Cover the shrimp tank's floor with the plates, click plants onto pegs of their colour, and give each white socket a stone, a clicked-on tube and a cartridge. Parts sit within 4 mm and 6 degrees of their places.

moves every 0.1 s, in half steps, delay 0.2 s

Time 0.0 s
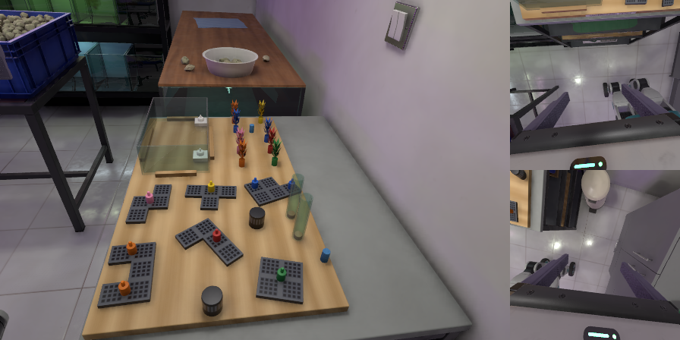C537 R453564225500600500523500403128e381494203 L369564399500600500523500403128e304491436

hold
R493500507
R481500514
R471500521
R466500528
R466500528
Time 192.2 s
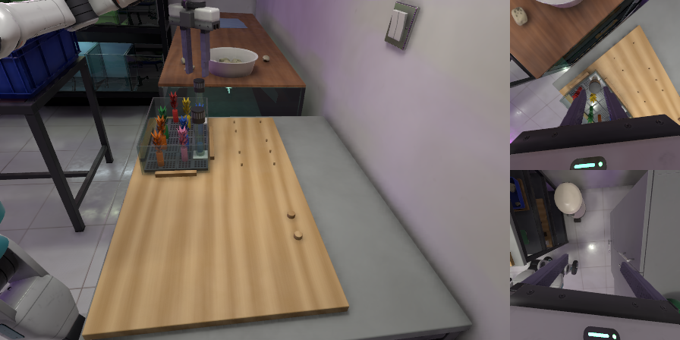C537 R477565200500600500492500400128e403494189 L464573468500600500593500462042e396532450

L494478491
Re500498500 L494482489e496490501
L494488489e494490501
L492494488e492494500
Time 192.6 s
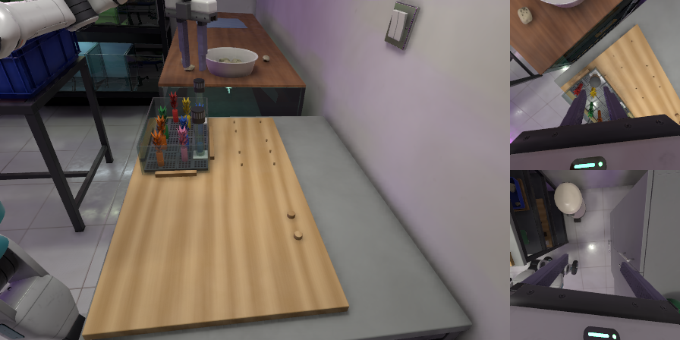C537 R477565199500600500492500400128e403494189 L462568466500600500593500462042e396532450

L492494488e492500500
Re500500502 L493494486e487490502
L493492486e488488500
L491490484e488488500
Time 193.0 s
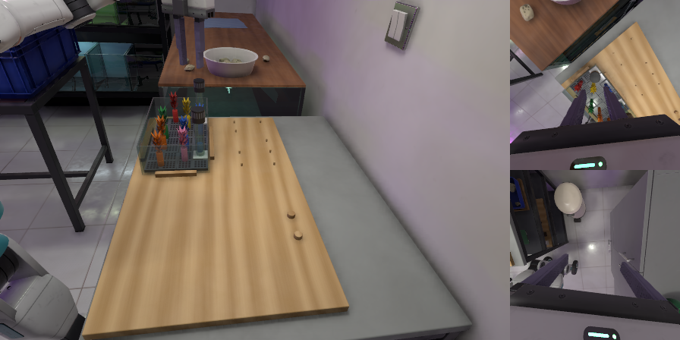C537 R477564199500600500492500400128e403493189 L461566463500600500593500462042e394530450

Re500498502 L491490484e488488500
L492494488
L492494488
L492492488500500500500
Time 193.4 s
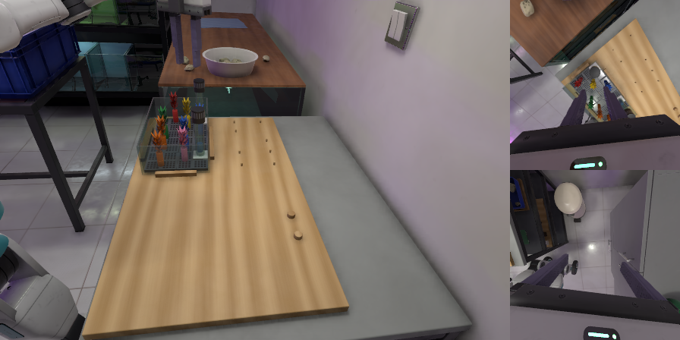C537 R477565199500600500492500400128e403493189 L459564460500600500593500462042e392528450

L492494488e490494498
L493494486e490492498
L483490472e482488498
L472486456e467488499
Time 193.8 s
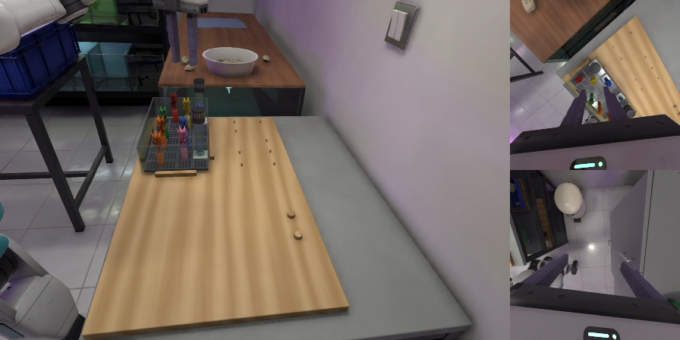C537 R477564199500600500492500400128e403492189 L458562458500600500593500462042e390527450

L472492457e472484498
L482504470e472488498
L491500484e490488498
L497482495e504492499
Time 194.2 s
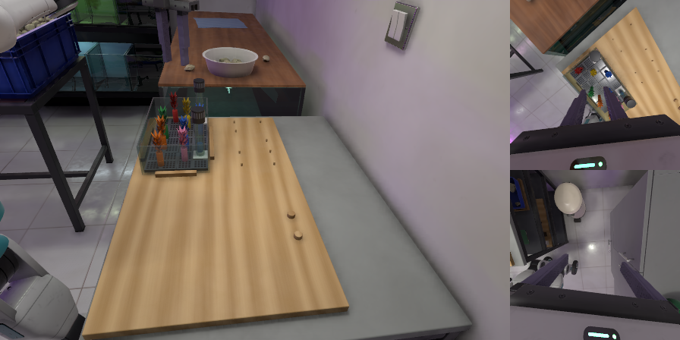C537 R477564199500600500492500400128e403493189 L453560450500600501593500462042e385524450

L500478500
L500488500
hold
L500500500
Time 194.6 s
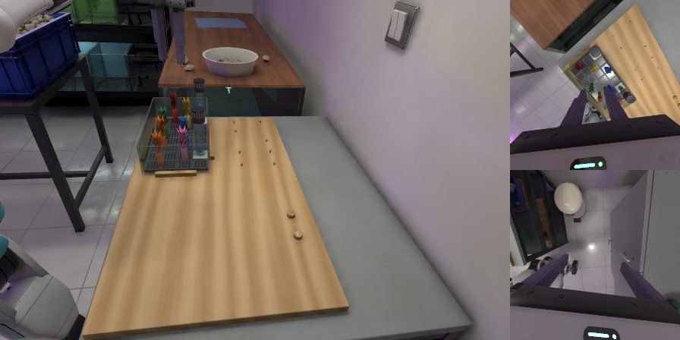C537 R477565199500600500492500400128e403493189 L452558448500600500593500462042e384523449

hold
hold
hold
hold
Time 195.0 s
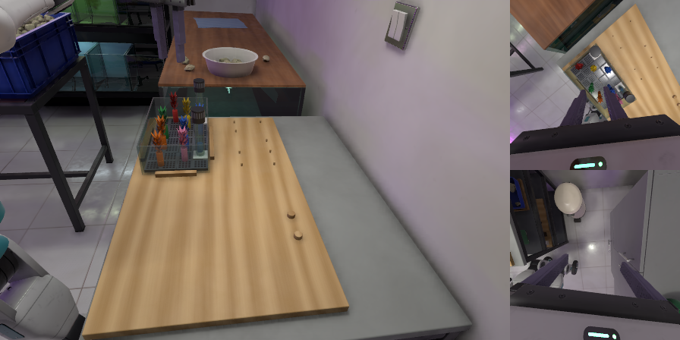C537 R477564199500600500492500400128e403493189 L452558448500600500593500462042e384523449

hold
hold
hold
hold
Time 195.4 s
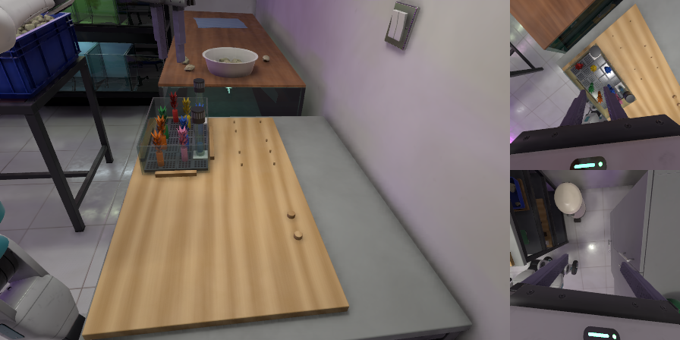C537 R477565199500600500492500400128e403493189 L452558448500600500593500462042e384523449

done
